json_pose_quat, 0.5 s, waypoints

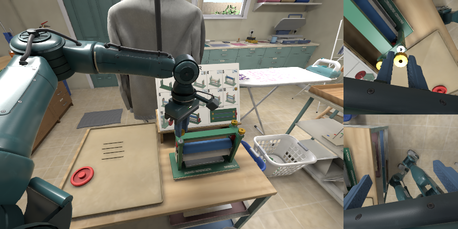R 336 -300 347, 0 0 -100, -69 -72 0, 110. L 440 125 243, 0 0 -100, -94 35 0, 24. Base. Head 21 36. Camera 110 32 563, 75 29 -59, 36 -93 0
{"right": {"position": [0.336, -0.300, 0.347], "rotation": [0.000, 0.928, -0.373, 0.000], "gripper": 0.110}, "left": {"position": [0.440, 0.125, 0.243], "rotation": [0.001, -0.569, 0.823, 0.000], "gripper": 0.024}, "base": [0.000, 0.000, 0.000], "head": [0.373, 0.637]}

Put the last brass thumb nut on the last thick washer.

{"right": {"position": [0.337, -0.300, 0.347]}, "left": {"position": [0.441, 0.124, 0.220], "rotation": [-0.002, -0.571, 0.821, 0.000], "gripper": 0.001}}
